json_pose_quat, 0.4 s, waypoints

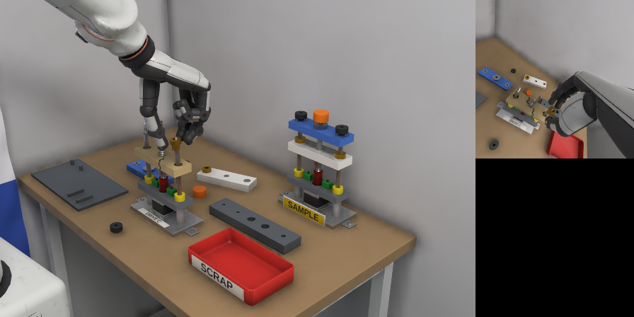R 537 44 206, 0 0 -100, 99 -11 0, 31, tips 21 40 176, 34 92 178, 9 93 178, -14 57 94, -30 56 85. Base. Camera -166 -754 651, 67 61 -42, 66 -75 -1
{"arm": {"position": [0.537, 0.044, 0.206], "rotation": [0.002, -0.746, -0.666, 0.000], "gripper": 0.031, "thumb": [0.021, 0.040, 0.176], "index": [0.034, 0.092, 0.178], "middle": [0.009, 0.093, 0.178], "ring": [-0.014, 0.057, 0.094], "little": [-0.030, 0.056, 0.085]}, "base": [0.000, 0.000, 0.000]}

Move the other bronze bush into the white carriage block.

{"arm": {"rotation": [0.000, -0.747, -0.665, 0.004], "gripper": 0.008, "thumb": [0.021, 0.053, 0.176], "index": [0.034, 0.083, 0.177], "middle": [0.009, 0.080, 0.178]}}
